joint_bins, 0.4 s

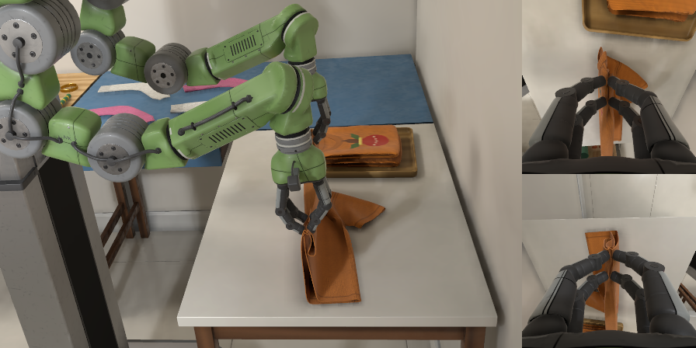R joints 1 -22 81 55 126 141 -56, 497 -205 948, 9 0 -100, -100 -1 -9, 2, tips 18 -5 146, 18 12 146, -18 8 147, -18 -8 147. L joints -7 -24 84 52 127 138 -46, 494 153 948, 9 1 -100, 100 1 9, 0, tips 18 5 147, 18 -12 147, -18 -10 148, -18 7 147. Torso joints 731. Base. Camera 569 -1146 1562, -14 87 -48, 99 10 -9

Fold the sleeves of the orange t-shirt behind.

128 128 128 128 128 128 128 0 128 128 128 128 128 128 128 128 128 128 128 128 128 128 128 128 128 128 128 0 128 128 128 128 128 128 128 128 128 128 128 128 128 128 128 128
